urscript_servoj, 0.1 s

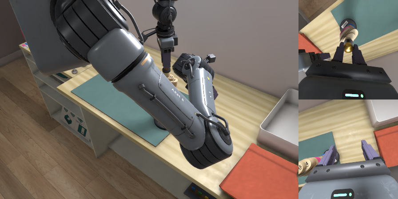R joints 31 29 -68 108 -32 -67 -94, 443 -15 263, 53 19 -83, 34 -94 0, 79. L joints 89 32 -111 123 -72 -12 165, 345 134 338, 0 0 -100, 22 97 0, 28. Torso joints 747. Base. Camera -22 -716 948, 24 72 -65, 93 -37 -7
servoj([0.5441, 0.5024, -1.1938, 1.8841, -0.5647, -1.1642, -1.6350]) # right
rq_move(41) # right
servoj([1.5552, 0.5659, -1.9324, 2.1393, -1.2622, -0.2036, 2.8874]) # left
rq_move(178) # left
set_torso([0.747])
set_base([0.000, 0.000, 0.0000])

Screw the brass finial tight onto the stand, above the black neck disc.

servoj([0.6186, 0.5644, -1.3035, 1.8996, -0.4688, -1.0194, -1.7468]) # right
servoj([1.5489, 0.5637, -1.9374, 2.1347, -1.2580, -0.2123, 2.8858]) # left
rq_move(252) # left
set_base([0.000, 0.000, 0.0003])
